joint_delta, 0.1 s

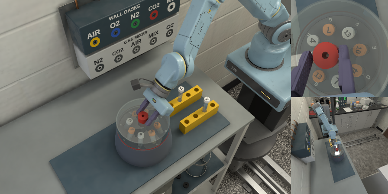R joints 19 39 31 98 92 -20 89, 726 12 165, 71 -1 -71, -2 -100 -1, 40. Torso joints 530. Base. Camera 1033 479 966, -35 -50 -79, -82 58 -1

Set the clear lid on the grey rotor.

R500499501500504500496512 B500500500
